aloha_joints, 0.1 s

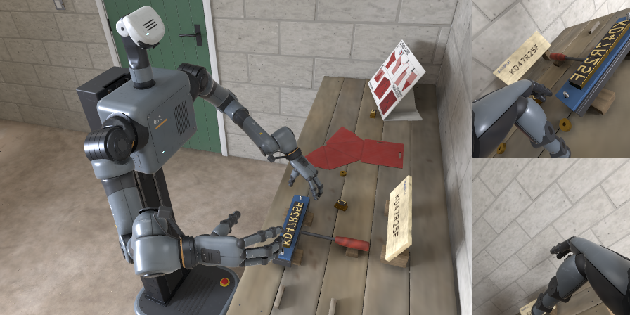R joints 16 17 36 122 75 -77 46, 560 -312 463, 29 94 -16, 95 -27 14, 96, tips 17 -13 122, 29 106 123, 6 107 125, -18 107 121. L joints -5 49 -27 118 22 -52 31, 490 253 69, 1 -2 -100, -98 22 -1, 96, tips 17 13 122, 29 -106 123, 6 -105 125, -13 -40 67. Torso joints 746. Base. Camera 809 -801 1056, -40 69 -60, 89 45 -8
[-0.095, 0.864, -0.468, 2.058, 0.386, -0.903, 0.534, 1.00, 0.017, 0.013, 0.122, 0.029, -0.106, 0.123, 0.006, -0.105, 0.125, -0.013, -0.040, 0.067, 0.287, 0.303, 0.623, 2.122, 1.303, -1.350, 0.802, 1.00, 0.017, -0.013, 0.122, 0.029, 0.106, 0.123, 0.006, 0.107, 0.125, -0.018, 0.107, 0.121, 0.746, 0.000, 0.000, 0.000]

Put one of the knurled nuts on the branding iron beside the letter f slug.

[-0.095, 0.864, -0.468, 2.058, 0.386, -0.903, 0.534, 1.00, 0.017, 0.008, 0.123, 0.029, -0.102, 0.124, 0.006, -0.105, 0.125, -0.013, -0.040, 0.067, 0.287, 0.303, 0.623, 2.122, 1.303, -1.350, 0.802, 1.00, 0.017, -0.013, 0.122, 0.029, 0.106, 0.124, 0.006, 0.107, 0.125, -0.018, 0.107, 0.121, 0.746, 0.000, 0.000, 0.000]
